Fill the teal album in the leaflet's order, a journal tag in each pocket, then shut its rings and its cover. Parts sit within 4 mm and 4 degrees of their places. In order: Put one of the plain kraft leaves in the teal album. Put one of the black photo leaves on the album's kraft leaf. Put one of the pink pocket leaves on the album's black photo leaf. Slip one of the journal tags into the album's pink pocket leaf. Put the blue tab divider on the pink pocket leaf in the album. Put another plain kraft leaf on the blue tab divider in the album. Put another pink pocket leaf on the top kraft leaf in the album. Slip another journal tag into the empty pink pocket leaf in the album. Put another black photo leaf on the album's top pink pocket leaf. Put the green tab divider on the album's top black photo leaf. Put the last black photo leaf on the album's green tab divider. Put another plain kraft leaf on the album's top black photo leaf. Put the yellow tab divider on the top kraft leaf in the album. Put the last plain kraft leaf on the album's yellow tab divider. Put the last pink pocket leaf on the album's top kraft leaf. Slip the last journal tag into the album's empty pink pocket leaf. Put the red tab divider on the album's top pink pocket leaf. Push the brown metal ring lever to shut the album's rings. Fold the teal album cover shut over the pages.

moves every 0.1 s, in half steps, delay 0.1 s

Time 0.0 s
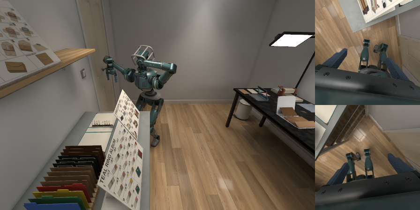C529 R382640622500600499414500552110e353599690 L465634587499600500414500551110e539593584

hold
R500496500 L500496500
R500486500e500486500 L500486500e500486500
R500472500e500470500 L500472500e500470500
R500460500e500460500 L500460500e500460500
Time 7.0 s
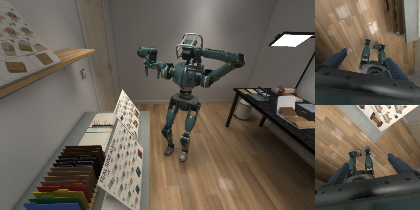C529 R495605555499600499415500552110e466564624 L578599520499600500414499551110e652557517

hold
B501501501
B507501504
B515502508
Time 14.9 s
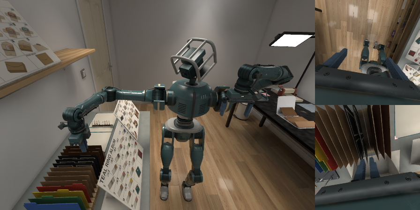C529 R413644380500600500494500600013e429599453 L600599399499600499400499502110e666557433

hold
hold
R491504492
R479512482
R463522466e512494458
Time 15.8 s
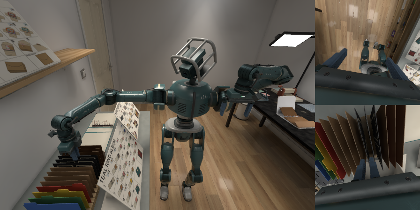C529 R402651370501600500495501600013e434598436 L600599399499600499400499502110e667557433

R483538477
R491534489
R497530497
R500522500
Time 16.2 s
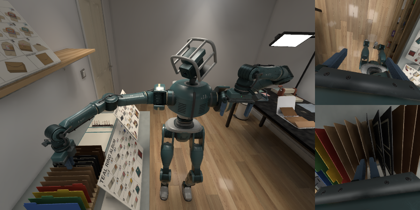C529 R399660366500600499495501600013e436601431 L600599399499600499400499502110e667557433

R500514500
hold
hold
hold
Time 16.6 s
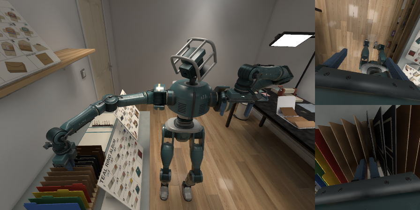C529 R399662366500600499495501600013e436602431 L600599399499600499400499502110e667557433

R500500500500500500487
hold
hold
hold
R500496500
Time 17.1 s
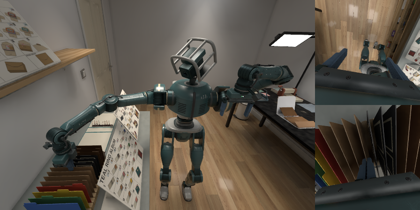C529 R399662366500600499495501600001e436602431 L600599399499600499400499502110e667557433

R500490500
R500476500
R501460498500500503500
R503444500499500510500
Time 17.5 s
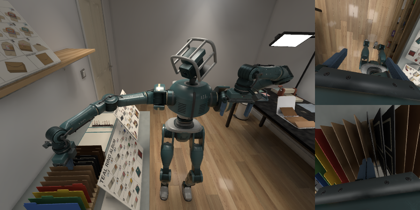C529 R399659366500600499495501600000e436600431 L600599399499600499400499502110e667557433

R507428501499500523500
R510414501500500534500
R513402500499500544500
R516394500498500548500
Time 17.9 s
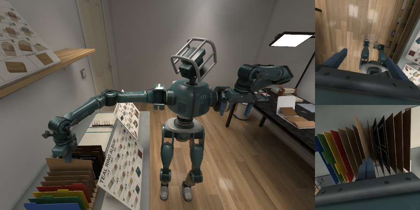C529 R400642366480598498495501600000e434593439 L600599399500600499400500502110e667557433

R516392500497500550500
R516390500498502551500
R516390500498502551500
R517390499498500551500
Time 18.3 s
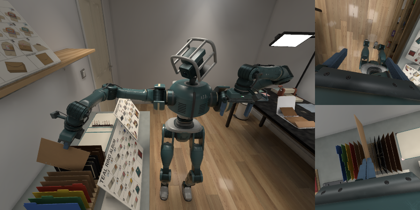C529 R404618366445584497495501600000e435587441 L600599399500600499400500502110e667557433

R516394500498500548500
R513412500500500540500
R510438501499500528500
R506464500500500516500
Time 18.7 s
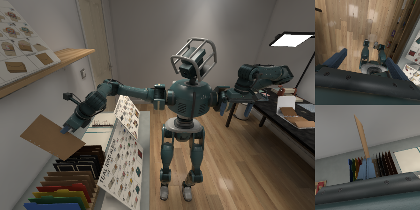C529 R407597366421561496495501600000e438581440 L600599399499600499400499502110e667557433

hold
hold
hold
R500500500
